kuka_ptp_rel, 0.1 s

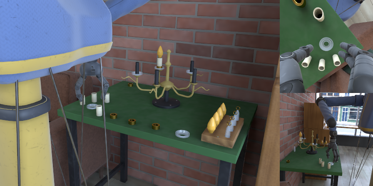R joints 87 -6 -123 112 -60 -15 70, 434 171 64, -1 0 -100, -71 71 1, 84, tips 0 -54 177, 15 52 178, -15 52 178. Torso joints 838. Base. Camera -544 -728 520, 80 51 -32, 54 -84 2

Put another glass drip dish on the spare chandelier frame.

GRIP(83.9)
